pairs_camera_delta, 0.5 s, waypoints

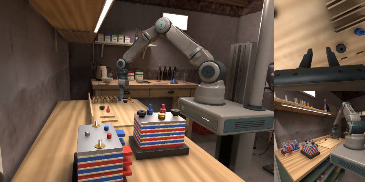R -103 37 1207, -4 99 16, 5 -16 99, 36. Base. Camera 1180, 4 -98 -17

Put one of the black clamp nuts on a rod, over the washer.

position x=+10 y=-1 z=+71 rotation rx=+0.4 ry=+2.5 rz=+0.5 | base forward=+0 left=+0 turn_left=+0.0
